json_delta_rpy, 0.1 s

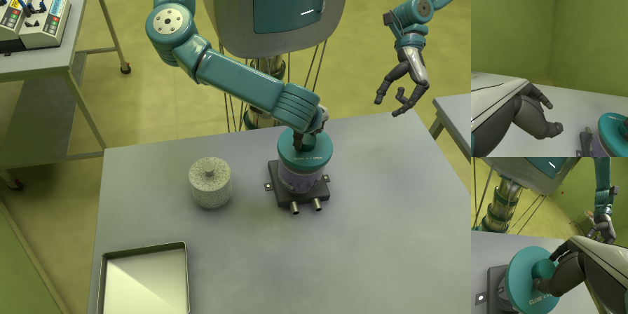R 464 -81 188, 1 1 -100, -53 85 0, 25, tips 21 20 124, 16 74 125, 6 45 62. L 461 119 236, 23 -67 -71, -95 -32 0, 21, tips 15 -22 124, 15 -72 126, 6 -44 75. Base. Camera 915 -380 810, -58 16 -80, 29 96 -3

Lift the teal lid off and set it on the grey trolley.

{"right": {"position": {"x": -1.0, "y": 0.0, "z": 1.3}, "rotation": {"roll": 0.4, "pitch": 0.4, "yaw": 8.8}, "grip": 0.09}}
